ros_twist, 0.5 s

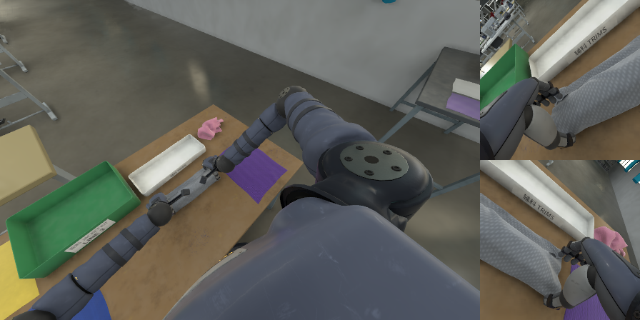R 502 -192 42, 2 0 -100, 100 9 2, 74, tips 15 4 125, 21 94 126, 4 92 125, -13 93 122, -28 94 107. L 486 53 41, 2 0 -100, -100 -9 -2, 66, tips 15 -7 124, 21 -88 126, 4 -88 125, -13 -89 122, -27 -90 109. Base. Head -40 56. Camera 105 -46 750, 43 -36 -83, -64 -77 0

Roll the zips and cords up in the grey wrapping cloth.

right_twist: {linear: {x: -0.001, y: 0.000, z: -0.024}, angular: {x: 0.00, y: 0.00, z: 0.00}}
right_gripper: {position: 0.074}
right_thumb: {thumb_x: 0.000, thumb_y: -0.004, thumb_z: -0.001}
right_index: {index_x: 0.000, index_y: -0.003, index_z: -0.001}
right_middle: {middle_x: 0.000, middle_y: 0.001, middle_z: 0.000}
right_ring: {ring_x: 0.000, ring_y: 0.000, ring_z: 0.000}
right_little: {little_x: 0.000, little_y: 0.000, little_z: 0.000}
left_twist: {linear: {x: -0.001, y: 0.000, z: -0.025}, angular: {x: 0.00, y: 0.00, z: 0.00}}
left_gripper: {position: 0.067}
left_thumb: {thumb_x: 0.000, thumb_y: 0.000, thumb_z: 0.000}
left_index: {index_x: 0.000, index_y: 0.002, index_z: 0.000}
left_middle: {middle_x: 0.000, middle_y: 0.000, middle_z: 0.000}
left_ring: {ring_x: 0.000, ring_y: 0.000, ring_z: 0.000}
left_little: {little_x: 0.000, little_y: 0.000, little_z: 0.000}
cmd_vel: {linear: {x: 0.000, y: 0.000}, angular: {z: 0.000}}
head: {pan: 0.00, tilt: 0.00}
